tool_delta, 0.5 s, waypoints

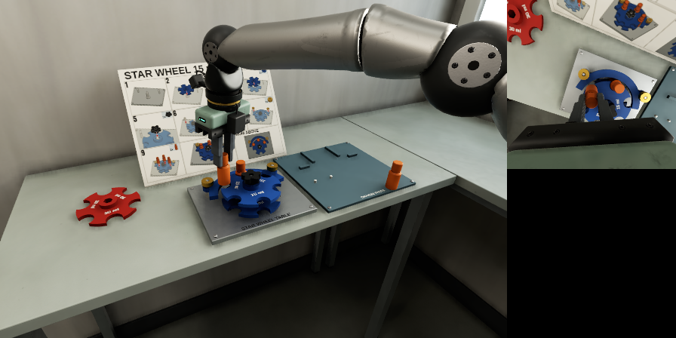R -66 306 559, -7 100 5, 64 0 77, 21. Base. Camera 422, 0 51 86, 100 0 0

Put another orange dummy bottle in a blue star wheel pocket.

R499500514500500500479 B500500500
